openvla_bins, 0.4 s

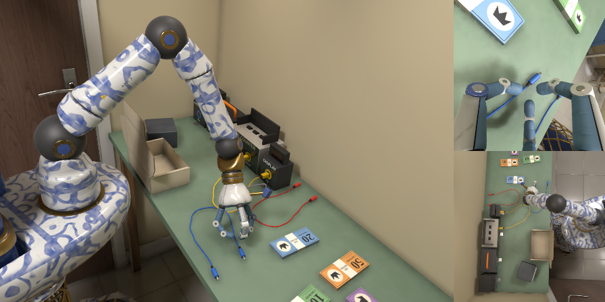R 35 235 986, 12 99 -3, -70 6 -71, 26, tips 0 -21 133, 18 11 133, -18 11 133. Base. Camera 745, 6 -85 -52

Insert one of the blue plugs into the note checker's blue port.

130 150 126 129 128 129 47 128 128 128 128 128 128 128 128 128 128 128 128
